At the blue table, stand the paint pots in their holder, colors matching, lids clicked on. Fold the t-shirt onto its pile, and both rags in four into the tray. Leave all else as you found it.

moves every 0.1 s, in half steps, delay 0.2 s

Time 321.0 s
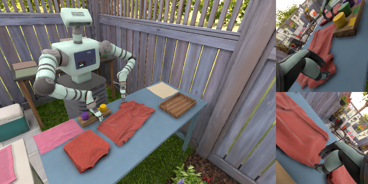C532 R437681432500600500574500433026t513520604i518558605m503559605e385592400 L473681506500600500474500597021t513478605i518444606m504444605e490615596

R496534499500490498500 L498536500
R495534497500490500500 L498534502
R495524497 L498524502
R498514498500496500500 L498514500
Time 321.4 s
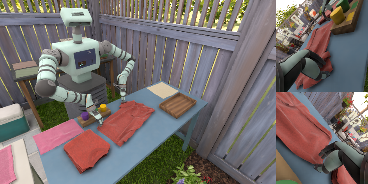C532 R437687432500600500578500437026t513520604i518558605m503559605e385595401 L473687506500600500474500597021t513478605i518444606m504444605e488619596

R498506500 L498506500
hold
Li500499500
Rm500501500
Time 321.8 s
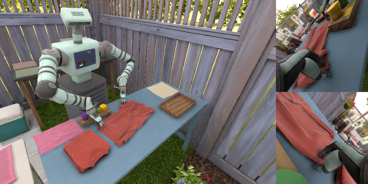C532 R436691431500600500580500440026t513520604i518558605m503558605e385597401 L473691506500600500474500597021t513478605i518445605m504444605e486621595

Rt500503500i500497500m500498500 Lt500497500i500503500m500502501
Rt500505500i500495500m500496500 Lt500495500i500505500m500504500
Lt500495500i500505500m500505500
Rt500504500i500495500m500496500 Lt500495500i500506500m500505500
Rt500504500i500495500m500496500 Lt500495500i500505500m500504500
Rt500504500i500495500m500496500 Li500506500m500505500
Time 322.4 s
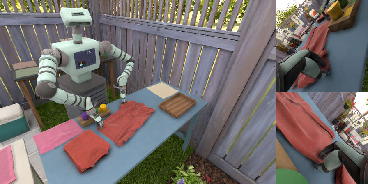C532 R437691431500600500580500440019t513524604i518555605m503555605e385597401 L473691506500600500474500597014t513474605i518448605m504447605e486621595

Rt500504500i500494500m500496500 Lt500495500i500506500m500505500
Rt500504500i500494500m500496500 Lt500495500i500506500m500505500
Rt500504500i500494499m500496500 Lt500495500i500506499m500505500
Rt500504500i500493499m500495500 Lt500494500i500507498m500505500
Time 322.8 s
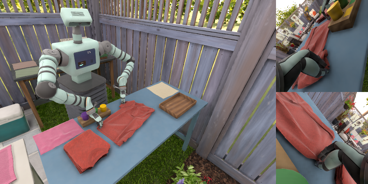C532 R437691431500600500580500440010t513528604i518550606m503551605e385597401 L473691506500600500474500597004t513469605i518454606m504453605e486621595

Rt500504500i500494499m500495500 Lt500493499m500505500
Rt500505500i500495499m500495500 Lt500497499i499504499m500506500
Rt500506500i500494499m500495500 Lt500493498i499504499m500501499
Rt500507500i500499500m500495500 Lt501482494i498510496m500504497
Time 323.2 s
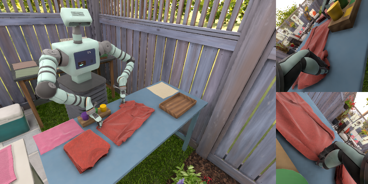C532 R437691431500600500580500440002t513531605i518545606m503546605e385597401 L473691506500600500474500597000t513468606i519457606m504457606e486621595

Rt500503499m500494500 Lt503472489i498516492m500506495
Rt500511497i499494498m500497499 Lt504467484i497521489m501509494
Rt501523492i498485494m501492496 Lm501509495
Rt503533486i497480490m501490494
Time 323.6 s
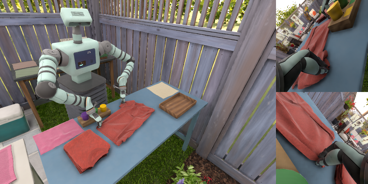C532 R437691431500600500580500440000t513531606i518545606m503542606e385597401 L473691506500600500474500597000t513467606i518457606m503458605e486621595

Rt503536484i497479489m501489494
hold
hold
L498496502500502500500
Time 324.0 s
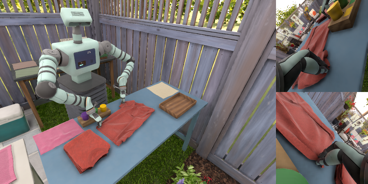C532 R436691431500600500580500440000t514532606i519543606m504542606e385597401 L473691506500600500474500597000t513467606i518457606m505458605e486621595

L497492505500504500500
L493486507500506500500
L489480510500508500500
L486478513500510500500
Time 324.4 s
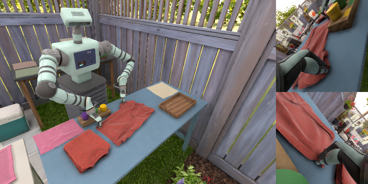C532 R436691431500600500580500440000t514533606i518543606m504542606e385597401 L472691507500600500476500597000t513467606i518457606m505458605e487620596

L484480513502512500500
L482484515502514500500
L481490517500516500500
L480492515500518500500
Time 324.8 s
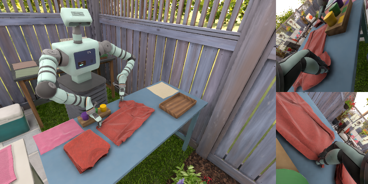C532 R436691431500600500580500440000t514533606i518543606m504542606e385597401 L470687510500600500484500599000t513467606i518457606m505458605e488616598

L482494515500516500500
L486494511500512500500
L489496508
L494498503500502500500
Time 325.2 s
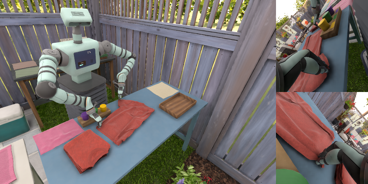C532 R436691431500600500580500440000t514533606i518543606m504542606e385597401 L466686513500600500496500600000t513467606i518457606m505458605e489613599

L498498500500502500500
hold
hold
R498498500 L500490500500496500500
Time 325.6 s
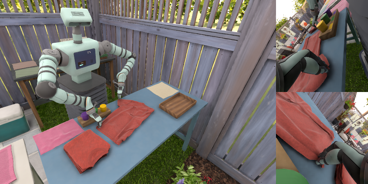C532 R436691431500600500580500440000t514533606i518543606m504542606e385597401 L465686514500600500498500600000t513467606i518457606m505458605e489612600

R498494500 L502480498500490502500
R500488500502500502500 L505464495500484502500
R502482498 L509452492502478502500
R504478497502500502500 L514450489502474502500
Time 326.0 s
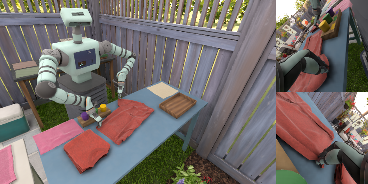C532 R436691431500600500580500440000t513533606i518543606m504542606e385597401 L466683513499600500493500600000t513467606i518457606m505458605e489612600

R504480497503500504500 L522452484502472502500
R505482495503500504500e510476498 L527454479502472502500
R507482495503500504500 L531456477503474504500e520484474
R507482495503500504500 L534462476505476503500
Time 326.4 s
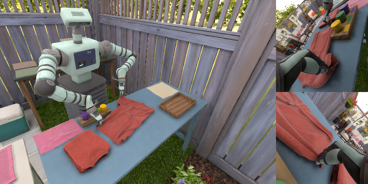C532 R438687430498600502580503440000t514533606i518543606m504542606e385593400 L470673510498600502474498596000t513467606i518457606m505458605e490610600

R507484495503500504500 L538466473504476501500
R509488492503500504500 L540472471502476502500
R509488492503500504500 L542476471502478502500
R509490492503498506500 L544480470505478503500
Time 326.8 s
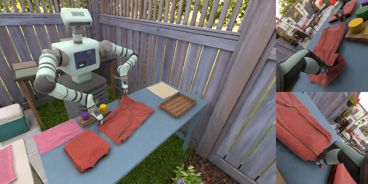C532 R440684429495600504580507440000t514533606i518543606m504542606e387589400 L478665504495600504456494590000t513467606i518457606m505458605e495607594

R509492492505498505500 L543484468505478503500
R509492492505500503500 L543488468504480501500
R511492492503500504500 L543490468504480501500
R511496492503500506500 L545494468506478501500
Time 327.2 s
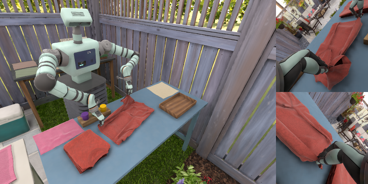C532 R442683427491599507580511441000t514534606i519543606m504542606e388585400 L488662497491599506442490581000t513467606i518457606m505458605e498605587

R509498492503500506500 L545498468507478503500
R509498494503500506500 L546502470505480503500
R511498494503500506500 L544506470504480501500
R509500494505498505500 L544510470506478501500
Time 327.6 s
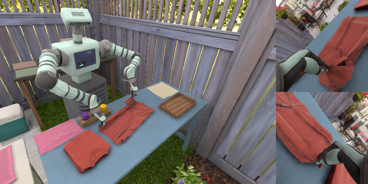C532 R444682425487599509580516442000t514534606i519543606m504542606e390583401 L498661490487599509430485570000t513467606i518457606m505458605e500605578

R509500492505498505500 L544514470506478501500
R509502492505500505500 L542516471506478501500
R509504492503500506500 L540522471509478503500
R509506494503500508500e524494512 L538526473509476503500
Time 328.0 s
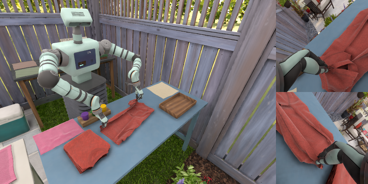C532 R447683424483598513579521443000t514534606i519543606m504542606e392582402 L508665484484598511420480557000t513467606i518457606m505458605e500607568

R507506495505500507500 L536530476508476501500
R507506495505500507500 L533532478508476501500
R505508495505500507500 L527532481508478501500
R504506497 L518526487506484501500
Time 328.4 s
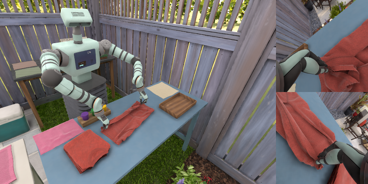C532 R449685422478596516578527444000t514534606i519544606m504541606e396581404 L517671478479597515412475540000t513467606i518457606m505458605e499609556

R502502500502498502500 L509516492504488499500
L502506498502494500500
hold
hold
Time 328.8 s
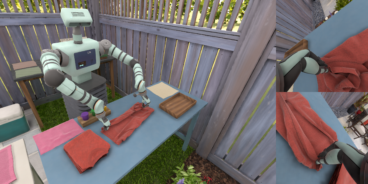C532 R450686422475595519578531445000t514534606i519544606m504541606e398581405 L520677475476596517408472528000t513467606i518457606m505458605e497612547

L500496502
L500496502
hold
hold
hold
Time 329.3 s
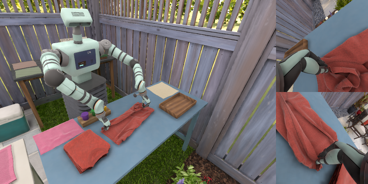C532 R450686422475595518578531445000t514534606i519544606m504541606e398581405 L520677475476596517408472528000t513467606i518457606m505458605e496612547

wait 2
R498498500498500498500 L498500500499500496500
R498498502495500495500 L498502498497500494500
R498498502492500489500 L499506496494498491500
R496500503487500484500 L499510492490498488500
R496500503485500480500 L496512490489500484500
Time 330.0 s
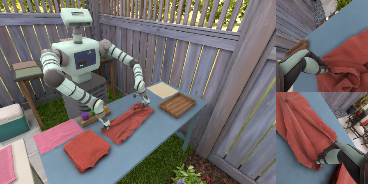C532 R450686422476596517578529445000t514534606i519544606m504541606e397582404 L520677474478596516408474529000t513467606i518457606m505458605e496612547

R498500502484500478500 L496512490489500484500e494508501
R496502503486500478500 L497514492489498484500
R496504503486500480500 L495514493487498482500
R496504503485500480500 L493514493487500482500
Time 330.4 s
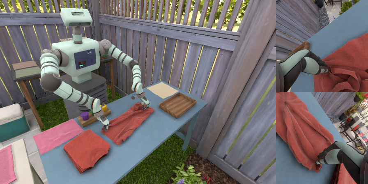C532 R450687421490599506581512443000t514534606i519544606m504541606e393587402 L521681472488599508405486529000t513467606i518457606m505458605e495614548

R496504503484500478500e486534500 L495514495487500482500
R496504503486500478500 L495514495487500482500
R497504505488500480500 L493512495489500484500
R496502503491500485500 L495510497492500487500
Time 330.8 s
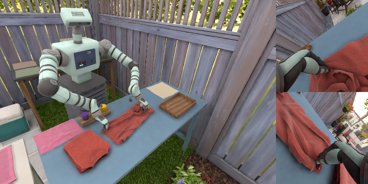C532 R450688421505600495581493442000t514535606i519544606m504541606e388594402 L520684470502600499404502529000t513467606i518457606m505458605e493618549

R498500502494500491500 L498504498494500491500
hold
R498498502498500498500 L498500502
hold
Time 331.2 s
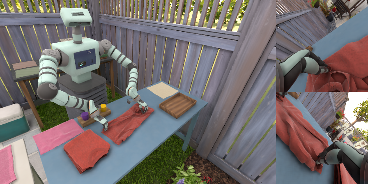C532 R450689421516598489580480443000t513535606i519544606m504541606e385600402 L520687469512599492405513529000t513467606i518457606m505458605e491621550

hold
L498496500
hold
Rt502527488i497483492m500494496 Lt502474488i498517492m499506497
Rt500510495i499497498m500503498 Lt501490495i499502498m499497499
Rt499493499i499508499m500509499 Lt500506498i500492499m499489500
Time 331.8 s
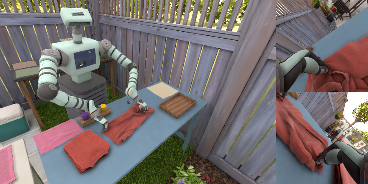C532 R450689422517598488580479443000t513535606i519544606m504541606e385600402 L520687469512599492405514529000t513467606i518457606m505458605e491622550

Rt500489499i499512500m500514501 Lt500510499i500488500m500486501
Rt500486499i499512499m500514501 Lt500512499i500487499m500488501
Rt500491500i499507500m500508501 Lt500508500i500492500m500494500
Rt500496500i500502500 Lt500503500i500498500m500499500
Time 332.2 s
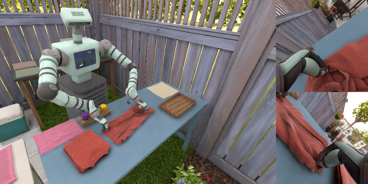C532 R450689422517598488580479443005t513531605i518549605m503548605e385600402 L520687469512599492405514529007t513470604i518451605m503450605e491622550

Ri500499500m500499500
Rt500501500m500499500
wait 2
R500498500 L500496502500500498500
R500498500498500498500 L500496502499500494500
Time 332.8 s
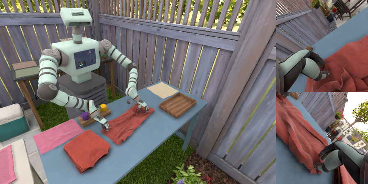C532 R450689422517598488580479443019t513523605i518555605m503555605e385600402 L520687469512599492405514529020t513477604i518445605m503445605e491622550

R500498500497500494500 L502498502498500488500
R502496500495500493500 L504498501500500486500
R504496497495498493500 L506498501499500484500
R504498497495498493500 L506498501499498482500
